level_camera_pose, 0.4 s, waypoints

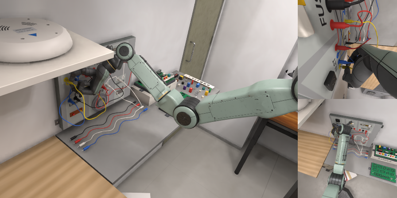R -258 503 801, -95 5 -29, 8 99 -7, 0, tips 22 42 129, 25 67 131, 8 53 78, -14 51 69. Base. Camera 790, 7 55 83, 99 -13 0
R435626450405505471508599493000t500500500i500500500m500500500r500500500 B500500500

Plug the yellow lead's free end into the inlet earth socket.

R434626451405505471508599493000t502510496i502490495m500501498r500500499
